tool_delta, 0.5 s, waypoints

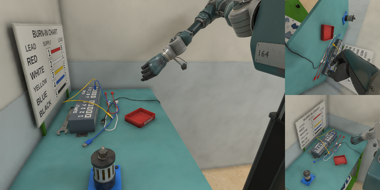R 16 235 787, -67 63 38, -31 23 -92, 7, tips 16 30 124, 16 61 124, 6 44 74, -10 40 66, -21 39 59. Base. Camera 1194, 2 39 92, 100 -4 0

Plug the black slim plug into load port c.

R568467460456503490504t499498501i499505501m500499501r500500500l500500500 B500500500
